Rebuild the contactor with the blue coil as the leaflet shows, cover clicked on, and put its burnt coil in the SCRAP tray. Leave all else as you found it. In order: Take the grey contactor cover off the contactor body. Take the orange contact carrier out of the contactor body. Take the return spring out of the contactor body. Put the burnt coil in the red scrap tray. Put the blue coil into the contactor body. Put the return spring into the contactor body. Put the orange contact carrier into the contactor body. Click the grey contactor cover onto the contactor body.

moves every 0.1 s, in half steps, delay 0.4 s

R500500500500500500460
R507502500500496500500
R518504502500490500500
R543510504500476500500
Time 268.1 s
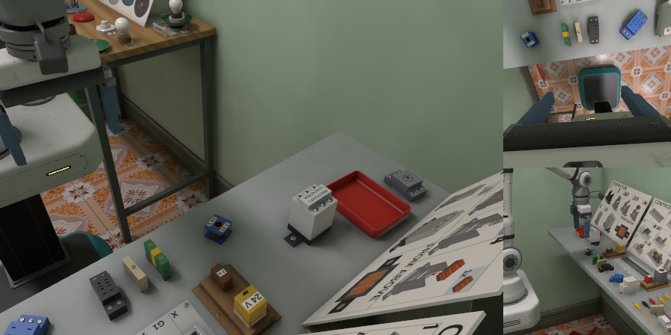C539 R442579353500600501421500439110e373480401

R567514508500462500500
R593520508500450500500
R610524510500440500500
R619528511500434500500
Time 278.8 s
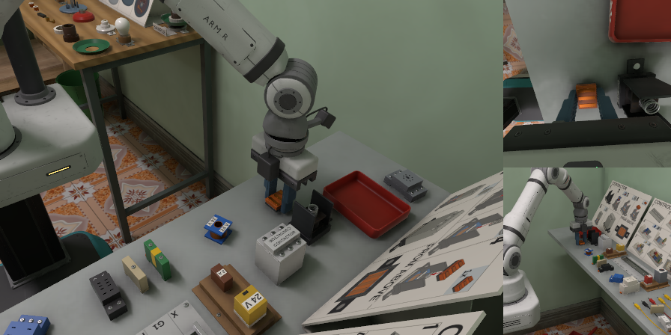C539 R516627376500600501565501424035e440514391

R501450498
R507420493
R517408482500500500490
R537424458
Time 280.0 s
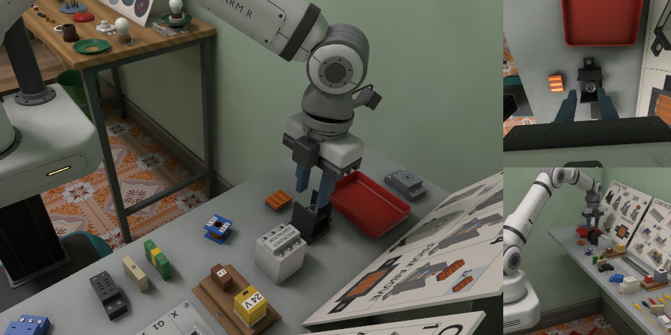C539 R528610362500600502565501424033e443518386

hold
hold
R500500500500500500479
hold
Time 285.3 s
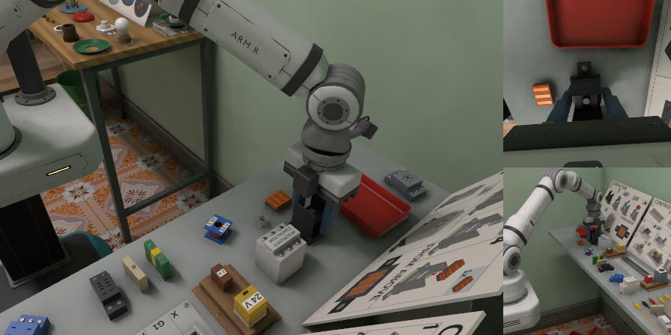C539 R529621361500600501565501424050e446524384

hold
R500488500500500500491
R500470500
R498444499
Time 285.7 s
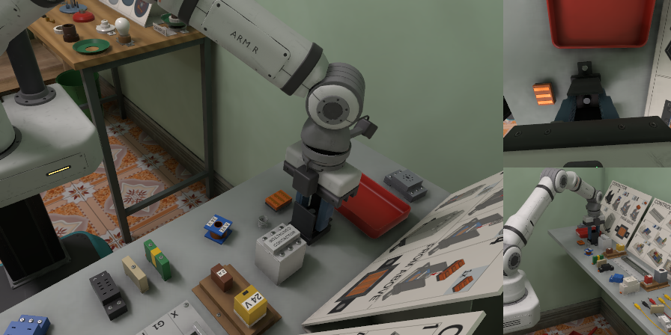C539 R529621361500600501565501424034e446524384

R498422499
R508426505
R524448518
R546476535
R566490548
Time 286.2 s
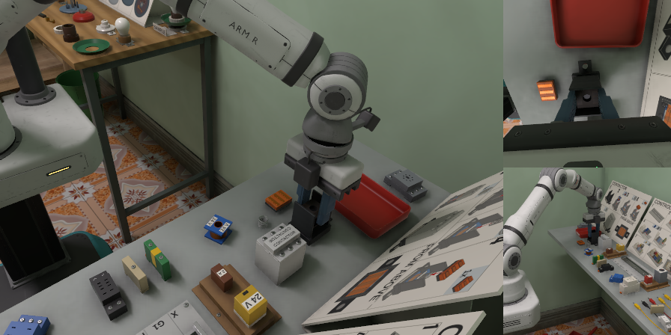C539 R528614361500600501565501424033e444520385

R575506554
R573528553
R559554541
R539574528
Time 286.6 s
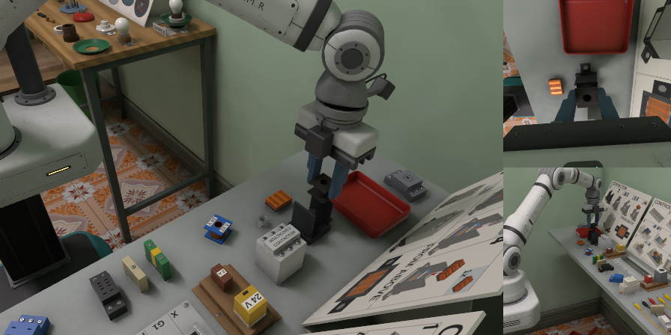C539 R533605364500600501565501424033e446522387

R520574513
R508560505
R503540502
R501526503
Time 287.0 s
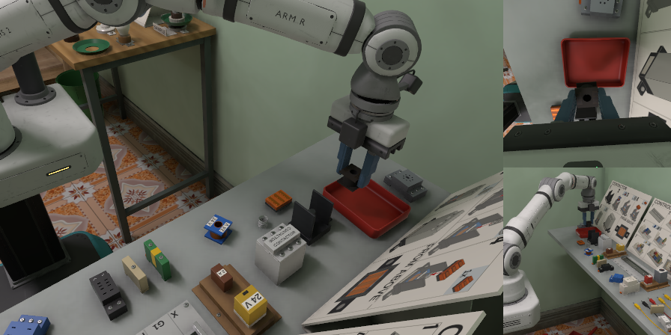C539 R547610374499600501565501424033e456538391

R500512500
R500504500
hold
hold
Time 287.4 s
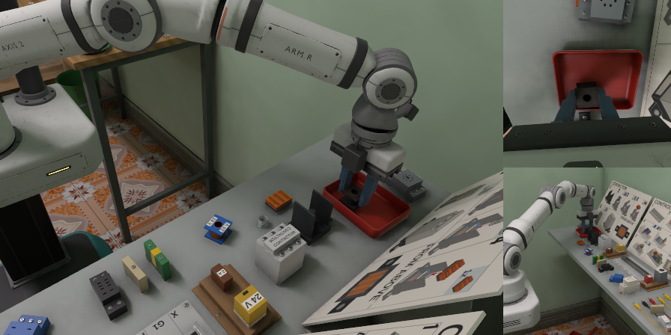C539 R550623376499600501565501424033e459546391

R500502500500500500513
hold
hold
hold
